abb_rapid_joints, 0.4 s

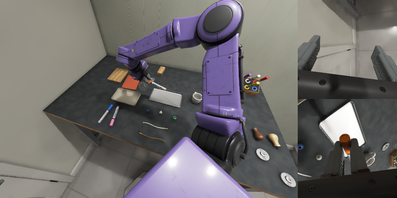R joints 146 30 21 100 84 97 -9, 496 -367 990, -8 -50 -86, 27 -84 46, 16. L joints 152 96 40 128 63 82 -65, 474 326 995, 50 -23 -83, -85 -28 -43, 94. Torso joints 702. Base. Head -40 50. Camera 109 -49 1413, 49 -41 -77, -64 -77 0
T_ROB_R: MoveAbsJ [146.4,30.3,21.0,100.5,83.6,96.7,-8.7], vmax, fine, tool0;
T_ROB_R: g_MoveTo 15.7;
T_ROB_L: MoveAbsJ [152.0,96.0,39.6,127.9,63.3,82.3,-65.1], vmax, fine, tool0;
T_ROB_L: g_MoveTo 94.0;
Set_torso [701.9];
Set_base [0.0,0.0,0.0];
Set_head [-40.1,50.0];

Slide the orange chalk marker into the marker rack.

T_ROB_R: MoveAbsJ [154.7,37.8,6.8,101.6,77.9,101.9,20.9], vmax, fine, tool0;
T_ROB_R: g_MoveTo 0.0;
T_ROB_L: MoveAbsJ [152.0,96.0,39.6,127.9,63.3,82.3,-65.0], vmax, fine, tool0;
Set_head [-40.0,50.0];
